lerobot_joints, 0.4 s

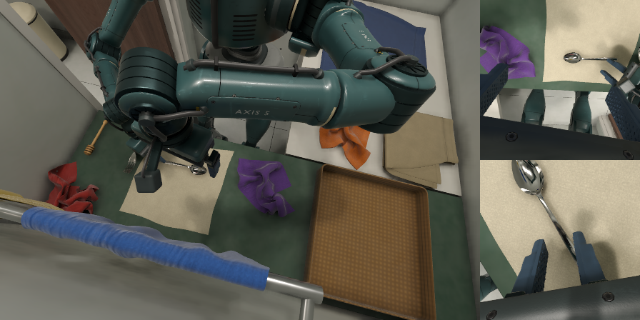R joints 35 32 -49 108 58 -85 -26, 415 -72 850, 6 38 -92, 99 -15 0, 30. L joints 111 26 -92 88 109 -97 63, 472 93 1127, 0 0 -100, 0 -100 0, 110. Torso joints 413. Base. Camera 577 235 1530, -34 -11 -93, -41 91 5
{"right_j1.pos": 35.4, "right_j2.pos": 31.7, "right_j3.pos": -49.4, "right_j4.pos": 108.5, "right_j5.pos": 58.2, "right_j6.pos": -85.3, "right_j7.pos": -26.3, "right_grip.pos": 27, "left_j1.pos": 110.8, "left_j2.pos": 26.2, "left_j3.pos": -92.3, "left_j4.pos": 88.0, "left_j5.pos": 108.5, "left_j6.pos": -97.5, "left_j7.pos": 62.7, "left_grip.pos": 100, "t1.pos": 413.2, "forward.pos": 0.0, "left.pos": 0.0, "turn_left.pos": 0.0}

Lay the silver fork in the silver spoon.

{"right_j1.pos": 30.8, "right_j2.pos": 37.8, "right_j3.pos": -44.8, "right_j4.pos": 114.8, "right_j5.pos": 55.2, "right_j6.pos": -84.5, "right_j7.pos": -14.0, "right_grip.pos": 27, "left_j1.pos": 110.8, "left_j2.pos": 26.2, "left_j3.pos": -92.3, "left_j4.pos": 88.0, "left_j5.pos": 108.5, "left_j6.pos": -97.5, "left_j7.pos": 62.7, "left_grip.pos": 100, "t1.pos": 413.2, "forward.pos": -0.2, "left.pos": -0.1, "turn_left.pos": 0.0}
